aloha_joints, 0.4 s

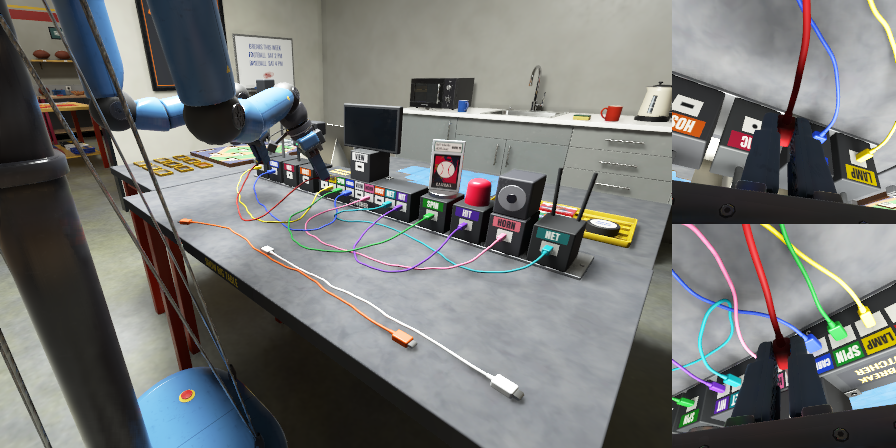R joints -31 6 93 -21 -85 56, 504 -57 127, 38 -19 -90, 44 90 0, 13. L joints -1 -4 104 -7 -76 16, 503 234 125, 41 11 -91, -26 97 0, 13. Torso joints 831. Base. Camera -149 -762 377, 65 65 -39, 70 -71 -1
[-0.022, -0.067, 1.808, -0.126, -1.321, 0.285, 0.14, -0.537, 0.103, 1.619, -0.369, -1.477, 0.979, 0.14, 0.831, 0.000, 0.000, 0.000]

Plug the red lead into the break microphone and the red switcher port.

[0.025, -0.023, 1.722, -0.025, -1.260, 0.066, 0.00, -0.607, 0.193, 1.465, -0.306, -1.337, 0.781, 0.00, 0.831, 0.000, 0.000, 0.000]
